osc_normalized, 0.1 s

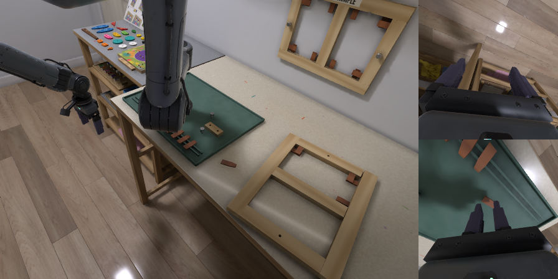R 240 -15 862, 0 0 -100, -66 75 0, 24. L 61 270 694, 0 0 -100, 0 100 0, 94. Base. Camera -306 -559 1395, 61 38 -69, 58 -81 6

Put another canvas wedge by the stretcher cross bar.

[0.003, -0.016, 0.001, 0.001, -0.002, 0.225, 0.55, 0.000, 0.000, 0.000, 0.000, 0.000, 0.000, -1.00, 0.000, 0.000, 0.000]
